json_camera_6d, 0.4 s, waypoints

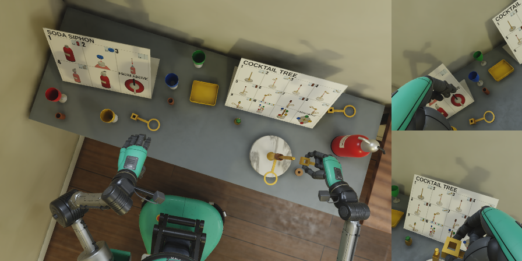R 375 107 1029, -43 -8 90, 28 -96 5, 10, tips 15 30 124, 16 65 125, 6 45 63, -10 43 56, -22 42 51. L -166 86 968, -1 6 100, -18 98 -6, 96, tips 15 12 123, 21 -106 124, 4 -106 125, -13 -107 122, -28 -104 102. Base. Camera 1414, 1 -6 -100
{"right": {"position": [0.375, 0.107, 1.029], "rotation": [-0.858, -0.270, -0.437, 0.276, -0.960, 0.051], "gripper": 0.010, "thumb": [0.015, 0.030, 0.124], "index": [0.016, 0.065, 0.125], "middle": [0.006, 0.045, 0.063], "ring": [-0.010, 0.043, 0.056], "little": [-0.022, 0.042, 0.051]}, "left": {"position": [-0.166, 0.086, 0.968], "rotation": [0.984, 0.176, -0.004, -0.176, 0.983, -0.060], "gripper": 0.096, "thumb": [0.015, 0.012, 0.123], "index": [0.021, -0.106, 0.124], "middle": [0.004, -0.106, 0.125], "ring": [-0.013, -0.107, 0.122], "little": [-0.028, -0.104, 0.102]}, "base": [0.000, 0.000, 0.000]}

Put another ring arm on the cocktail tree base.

{"right": {"position": [0.351, 0.100, 1.051], "rotation": [-0.847, -0.280, -0.453, 0.298, -0.954, 0.033], "gripper": 0.000, "thumb": [0.016, 0.047, 0.118], "index": [0.018, 0.049, 0.120], "middle": [0.006, 0.045, 0.063], "ring": [-0.010, 0.043, 0.056], "little": [-0.022, 0.042, 0.051]}, "left": {"position": [-0.166, 0.085, 0.968], "rotation": [0.984, 0.176, -0.004, -0.176, 0.983, -0.060], "gripper": 0.096, "thumb": [0.015, 0.012, 0.123], "index": [0.021, -0.106, 0.124], "middle": [0.004, -0.106, 0.125], "ring": [-0.013, -0.107, 0.122], "little": [-0.028, -0.104, 0.102]}, "base": [0.000, 0.000, 0.000]}
